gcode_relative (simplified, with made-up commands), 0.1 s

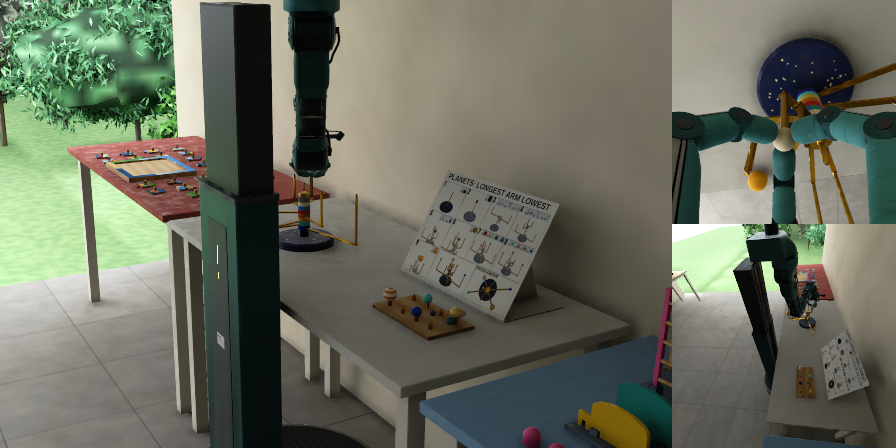R 283 389 191, 0 0 -100, -64 -77 0, 14, tips 0 -15 136, 13 8 136, -13 8 136. Base. Camera -879 -1819 769, 47 84 -28, 87 -49 0

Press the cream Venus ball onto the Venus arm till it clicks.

G91 G1 X0.0 Y0.0 Z0.0 A0.0 B0.0 C0.0 S15.5
M100 (thumb) 0.0 -1.6 0.7
M100 (index) 1.1 1.6 0.3
M100 (middle) -1.1 1.6 0.3
